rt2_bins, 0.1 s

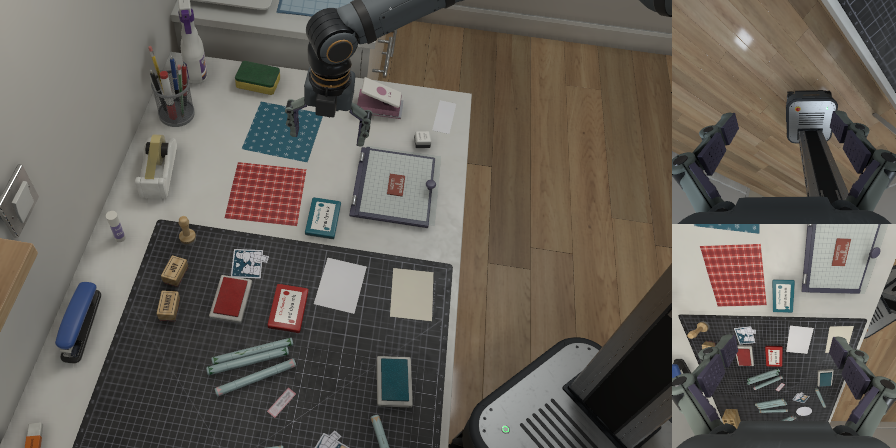R 366 -606 257, 0 0 -100, -71 71 0, 106. L 532 216 229, 0 0 -100, 0 -100 0, 106. Camera 871 55 1192, -36 -44 -82, -81 59 4

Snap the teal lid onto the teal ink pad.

0 128 128 125 128 128 128 0 128 128 125 128 128 128 0
